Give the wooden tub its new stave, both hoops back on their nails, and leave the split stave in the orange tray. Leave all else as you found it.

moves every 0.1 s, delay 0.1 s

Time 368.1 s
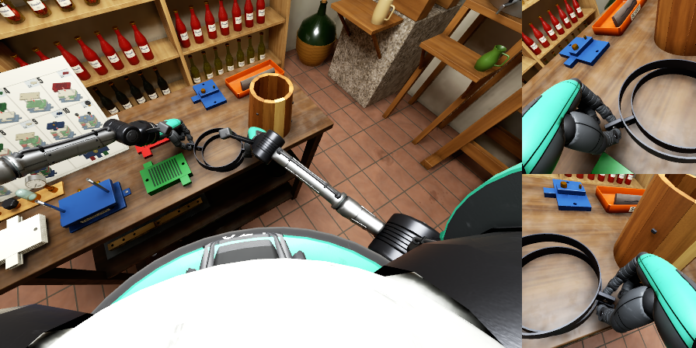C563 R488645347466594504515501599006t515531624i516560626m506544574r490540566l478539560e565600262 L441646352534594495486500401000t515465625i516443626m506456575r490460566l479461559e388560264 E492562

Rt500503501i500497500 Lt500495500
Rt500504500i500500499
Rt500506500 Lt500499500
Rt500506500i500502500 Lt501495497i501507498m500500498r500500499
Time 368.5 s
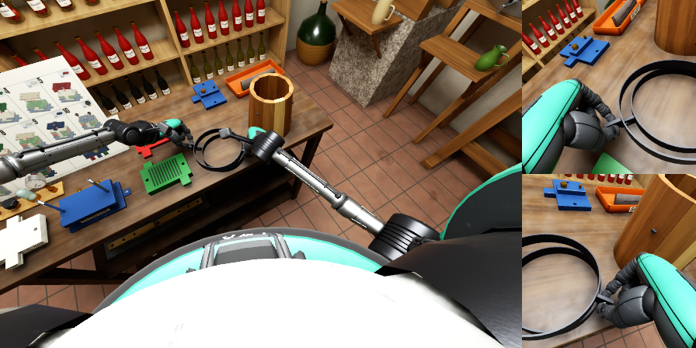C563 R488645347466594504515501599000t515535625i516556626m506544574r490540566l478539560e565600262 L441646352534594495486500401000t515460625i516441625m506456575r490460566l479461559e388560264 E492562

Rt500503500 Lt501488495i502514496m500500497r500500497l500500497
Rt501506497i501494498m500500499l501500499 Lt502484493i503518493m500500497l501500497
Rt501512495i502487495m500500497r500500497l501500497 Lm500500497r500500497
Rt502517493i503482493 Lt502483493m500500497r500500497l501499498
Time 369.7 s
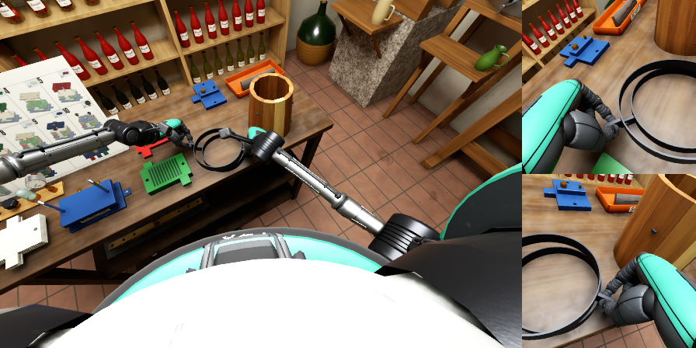C563 R488645347466594504515501599000t515540624i516555625m507544567r490540559l479539554e565600262 L441646352534594495486500401000t515459624i516444625m507456566r490459557l479459552e388560263 E492562

R501480500m500500497r500501498 L501480500
R502471500500499500500r499501499l500501499 L502471498500499500500
R505462501500497500500 L505461495500497500500r500498499
R508455502500495500500m500501498r499501499l500501499 L508455493500495500500
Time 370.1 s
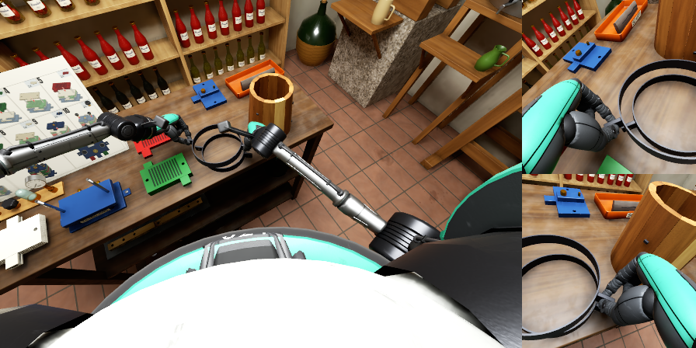C563 R488638347466594504514501599000t515540624i516555625m507544564r490541557l479540552e566600263 L441639351534594495486500401000t515459623i516444625m507455563r490458556l478458551e386557262 E492562

R511450503500493500500 L511450491500494500500
R512448503500492500500e515490518 L512449490499493500500
R512448503500492500500r500502499e514488520 L513448490499493500500
R513450505500492500500 L514450491499493500500
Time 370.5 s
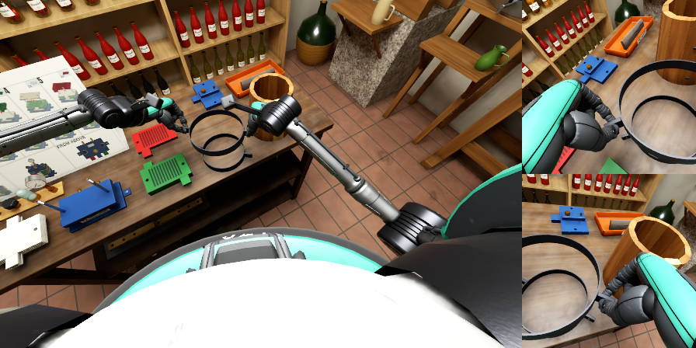C563 R492619348466594502506500600000t515540624i516555625m507545562r490541556l478541551e570597268 L445620348534594499495500400000t515459623i516444625m507455563r490457556l478458551e381551257 E492562

R515454508499492500500 L517454494500493500500
R518460512499492500500 L521460498500493499500e501492507
R523468518500492500500 L526468504499493499500e507494518
R528476523500492500500 L531476510499493500500
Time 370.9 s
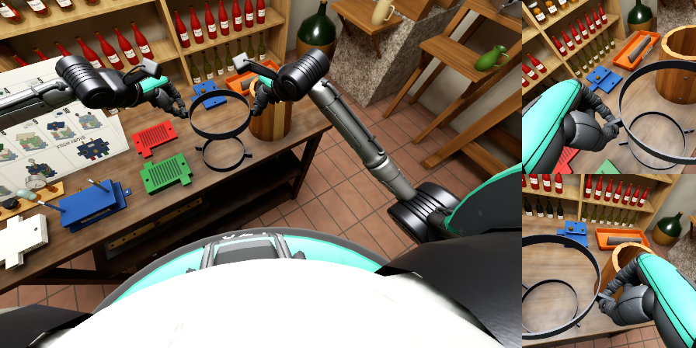C563 R498601350466594498495500600000t515540624i516555625m507545562r490543556l478541551e575592275 L451601346534594502505501400000t515459623i516444625m507455563r490457556l478458551e379547256 E492562

R533485529500492500500 L537485516499493500500
R536491534500493501500 L541492521500493500500
R538497538500493501500 L543498525500493500500
R537502539500493500500 L542502527500492500500
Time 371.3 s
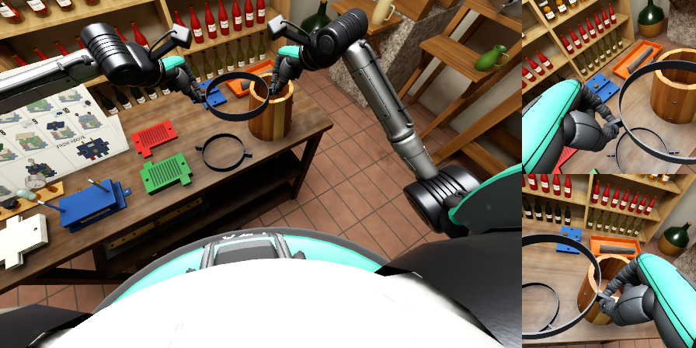C563 R511594361466594494484500599000t515540624i516555625m507545562r490543556l478541551e580587281 L464594352534594505515500401000t515459623i516444625m507455563r490457556l478458551e386547268 E492562

R533508541500492500500 L538508529500492500500e539507536
R528513543500493500500 L534513531500493500500
R522517544500493500500 L528518532501493500500
R517520542501494500500 L523521531501493500500
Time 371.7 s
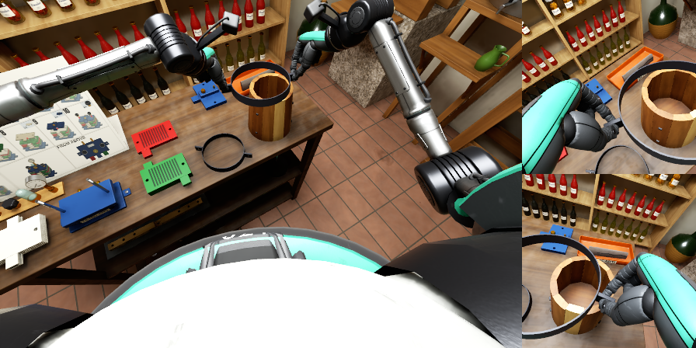C563 R524596377467594490474501597000t515540624i516555625m507545562r490543556l478541551e582581287 L479597363533594508526499403000t515459623i516444625m507455563r490457556l478458551e401551282 E492562

R511517533501495500500 L516518524501495500500t502485494i503516493
R507512521501497500500 L510512516500497500500
R502505509 L505506507
R500502501
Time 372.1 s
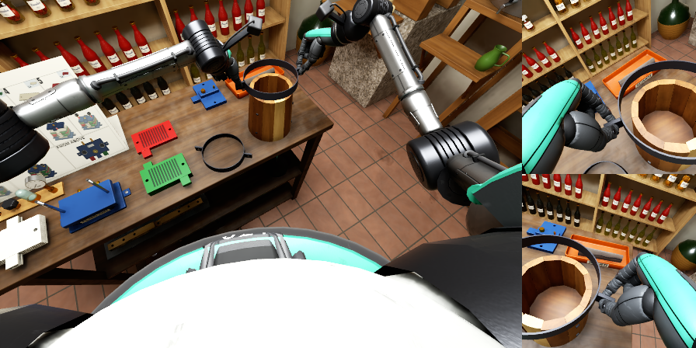C563 R530603391467594488467501594000t515540624i516555625m507545562r490543556l478541551e577575294 L486604373532594511533499406000t515459623i516444625m507455563r490457556l478458551e413554288 E492562

hold
hold
hold
R499501500 L501501500
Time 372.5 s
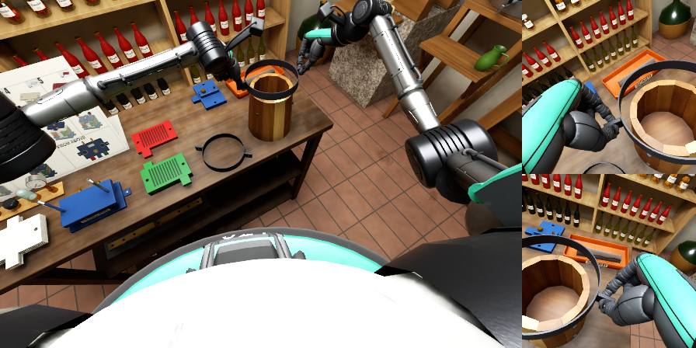C563 R530604392467594488467500594000t515540624i516555625m507545562r490543556l478541551e577575295 L486604374532594511534500406000t515459623i516444625m507455563r490457556l478458551e414555289 E492562

R500502499 L501502499501500500500
R500504498501500500500 L501504498502500500500
R500506497502500500500 L502507497502500501500
R500512497502500500500 L501513497502500501500
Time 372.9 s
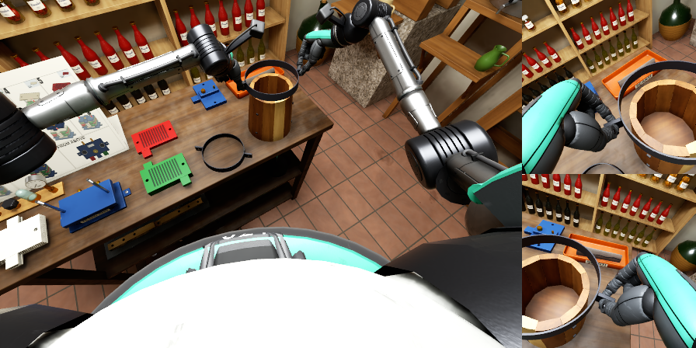C563 R530605392467594489467500594000t515540624i516555625m507545562r490543556l478541551e577576294 L486605374532594512534501406000t515459623i516444625m507455563r490457556l478458551e414555288 E492562

R500518497502500500500 L501519498
R499525498 L500525499e503508498
R499529499 L501528500e505509498
R499530499t502515494 L500530500e506510498
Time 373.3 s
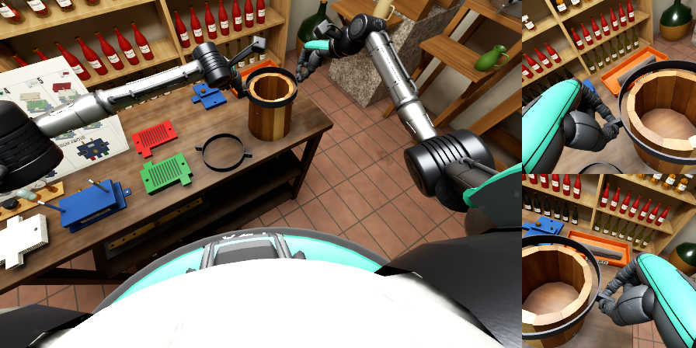C563 R531611391467594491467497594000t515540624i516555625m507545562r490543556l478541551e577579292 L487612373531594514534503406000t515459623i516444625m507455563r490457556l478458551e415558288 E492562

R499530499 L501530499e507512497
R499530499 L500530499e507512497
R499530499 L500529500e508512497
R499530499 L500530500e509512497
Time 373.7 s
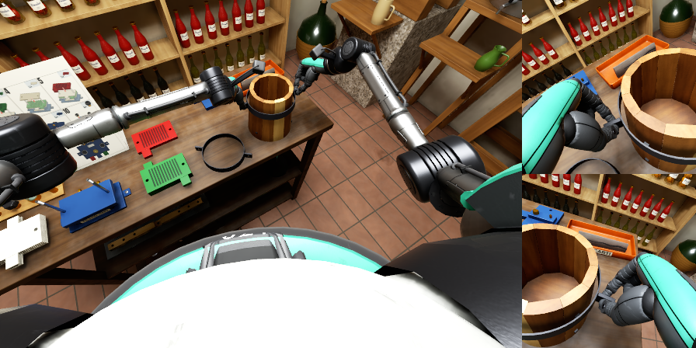C563 R531624391467594491467497594000t515540624i516555625m507545562r490543556l478541551e575581291 L487625373531594514534503406000t515459623i516444625m507455563r490457556l478458551e417563286 E492562

R500530499 L500529500e509512497
R499529499 L500529499e510511497
R500527499 L500526499e510510498
R499520500 L500520499
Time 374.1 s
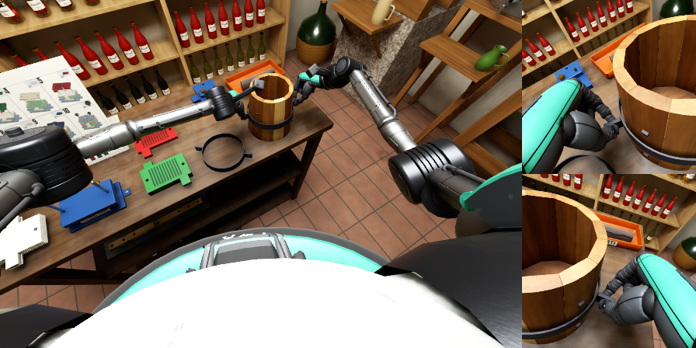C563 R531636391467594491467497594000t515540624i516555625m507545562r490543556l478541551e572582291 L487637373532594514534502406000t515459623i516444625m507455563r490457556l478458551e421567285 E492562

R500514500 L500514500
R500508500 L501508500
R499504499 L500504500
R499502499 L500501499
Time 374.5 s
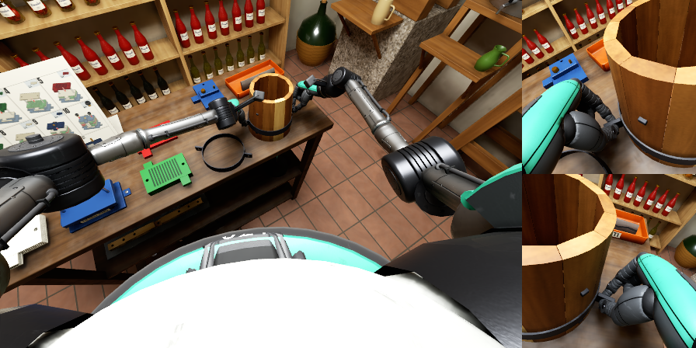C563 R531643391467594491467497594000t515540624i516555625m507545562r490543556l478541551e569582292 L487644373532594514534502406000t515459623i516444625m507455563r490457556l478458551e424570285 E492562

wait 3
Rt501508497i501492497 L500501500t501492497i501508497
Rt500501500i500499500 Lt499500500i500500501
Rt500499500i500501500 Lt500501500i500499500
Rt500498500i500501500 Lt500502500i500499500
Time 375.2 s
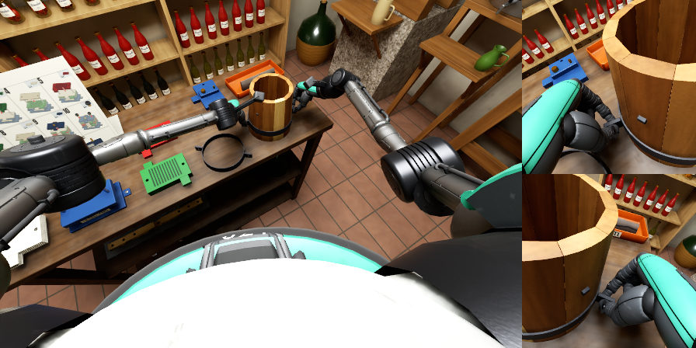C563 R530643391467594491467497594000t515539624i516556625m507545562r490543556l478541551e569582292 L487644374532594514534503406000t515459623i516443625m507455563r490457556l478458551e424570285 E492562

Ri500502500 Lt500502500i500499499
Rt501497500i500502500 Lt500503500i499498500
Rt500491500i499510499m500499504r500498504l500500502 Lt500511500i499490500m500501504r500502504l500501501
Rt500489501i499510500l500499503 Lt500512500i499490500r500501503l501502505
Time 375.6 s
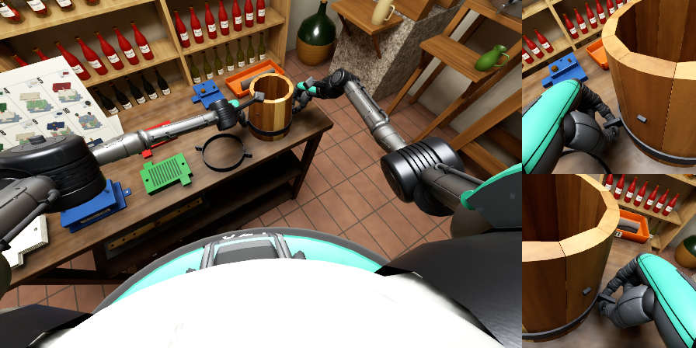C563 R530643391467594491467497594000t515537624i516558625m507545562r490543556l478541551e569582292 L487644373532594514534503406000t515462624i516441625m507455563r490457556l478458551e424570285 E492562

Rt500491500i499508500m500499508r500498507l501498506 Li499493500m500501508r500502507l500501504
Rt500495500m500500505l501498505 Li500498500m500500505r500500504l500501503
Rl500500503 Lt500502501m500500504r500500504l500500502
Rm499500502r500500502l500500502 Lm500500502r500500502
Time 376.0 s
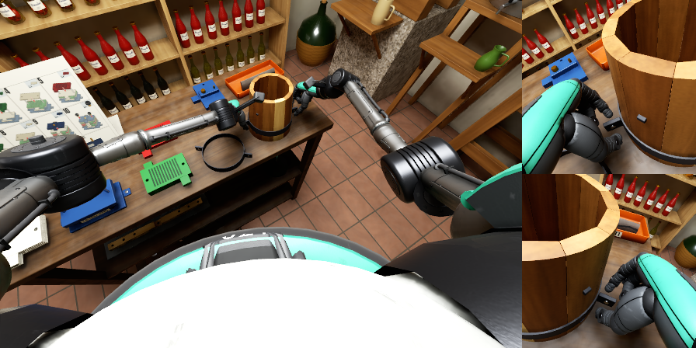C563 R530643391467594491467497594014t515527624i515568625m507544569r490541562l479539557e569582292 L487644373532594514534503406014t515473624i515431625m507456570r490459562l478460555e424570285 E492562

R501497500m499500502r500500502l500500502 Lm500500502r500500502l500500502
R503493501r500500502 L499497499m499500502
R506485502m500500502r500500502 L498495499m499500502r500500502l500500502
R508475502m500500502 L497492499m500500502r500501501
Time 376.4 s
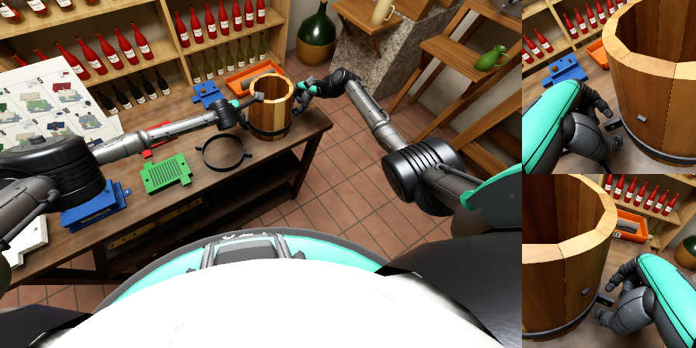C563 R531642391467594491467497594015t515526624i515569625m506544571r490541565l478539559e569582292 L487644373532594514534503406016t515475625i515431625m507456572r490458564l478460558e424570285 E492562

R509466502m500500502 L497489498l501500501
R509460502500501500500m500500502 L496485497m500500501r500501501
R507453502499503501500 L495483497l501501501
R504447501499505501500 L493482497
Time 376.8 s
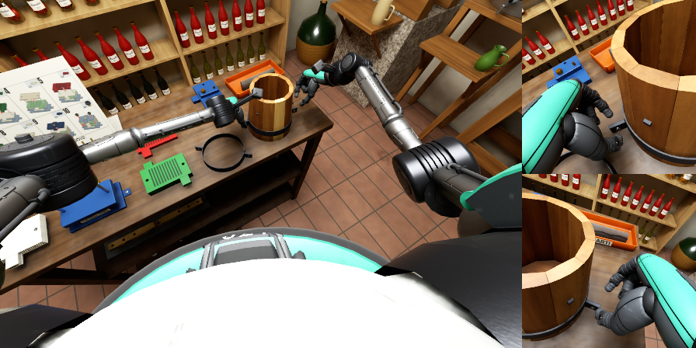C563 R534630392467594492467497594015t515526624i515569625m506543573r490541566l478539559e574581291 L485640373532594514534503406015t515475625i515431625m506457574r490459565l479460559e421569284 E492562

R500446498499506500500 L492482497500501500500
R495450494500506500500 L490484496500502500500e483490498
R489458487499507500500 L486488494500503500500e481489496
R483468479499507500500 L482492492499505500500
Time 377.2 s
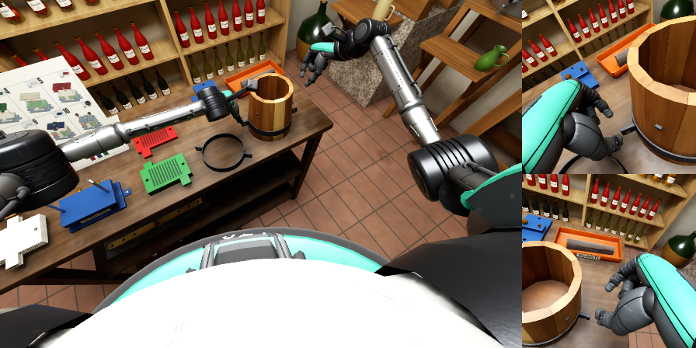C563 R535609391466594494475497597015t515526624i515569625m506543574r490541566l478539559e579579291 L482633371531594514533503406015t515474625i515431625m506457574r490460566l479461560e415566284 E492562

R475479470499506500500 L477494492499507500500
R469490461499506500500 L473498490499509500500
R465496456499506500500 L471501489499510500500
R463499454499507500500 L471502489499510499500
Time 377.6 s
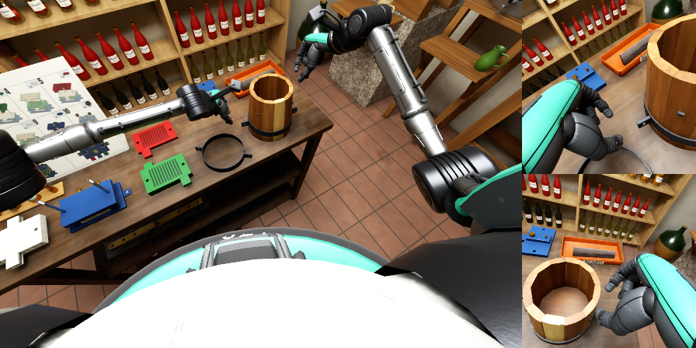C563 R526600380466594497485498599015t515526624i515569625m506543574r490541566l478539559e582583285 L473631368532594511524503403015t515474625i515431625m506457574r490460566l479461560e406563280 E492562

R462500454499507500500 L471501490500510499500
R462500454499506500500 L471501490500509500500e478486488
R464502455499506500500 L471501490499509500500
R467507458499506500500 L471501489499510500500
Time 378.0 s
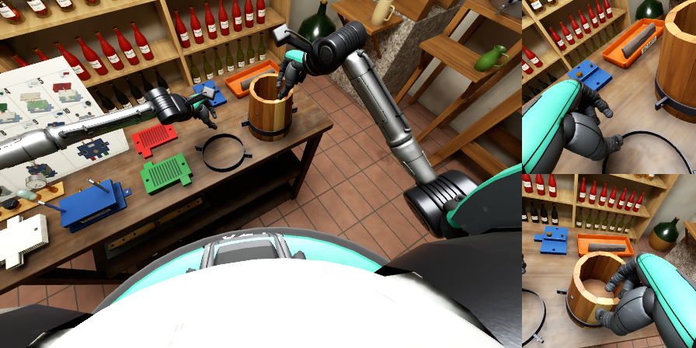C563 R511599362466594500495498600015t515526624i515569625m506543574r490541566l478539559e579589278 L462631364534594506511502401015t515474625i515431625m506457574r490460566l479461560e396558274 E492562

R472513464499507500500 L470500490499510500500
R477522471499506500500 L471501489499510500500
R483533479499506500500 L472501490499509500500
R490543488499507500500e497508480 L473502490499509500500
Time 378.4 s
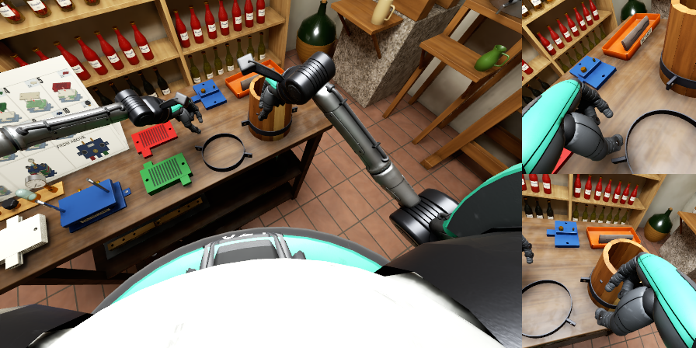C563 R500604348466594502505499600015t515526624i515569625m506543574r490541566l478539559e574595271 L450632359534594500497501400015t515474625i515431625m506457574r490460566l479461560e390552270 E492562

R495550494499507500500 L477501492499508500500
R498552497500506500500 L481500494500507500500
R500546498500505500500 L486501495500505500500
R501533499500504500500 L491501496500503500500
